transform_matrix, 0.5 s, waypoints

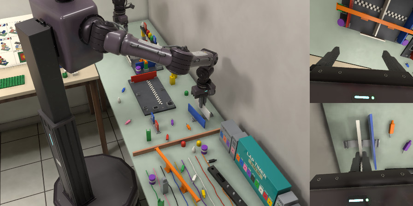R 493 -386 862, 0 0 -100, -94 34 0, 4. L 548 346 973, 0 0 -100, -18 -98 0, 110. Base. Camera -514 -1220 1963, 49 59 -64, 75 -66 -3
right matrix: -0.336 -0.942 0.000 0.493 -0.942 0.336 0.002 -0.386 -0.002 0.001 -1.000 0.862; gripper: 0.004
left matrix: 0.983 -0.181 -0.001 0.548 -0.181 -0.983 0.000 0.346 -0.001 0.001 -1.000 0.973; gripper: 0.110
base: 0.000 0.000 0.000

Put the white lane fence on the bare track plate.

right matrix: -0.029 -1.000 -0.002 0.479 -1.000 0.030 -0.006 -0.319 0.006 0.002 -1.000 0.896; gripper: 0.000
left matrix: 0.983 -0.181 -0.001 0.548 -0.181 -0.983 -0.001 0.346 -0.001 0.001 -1.000 0.974
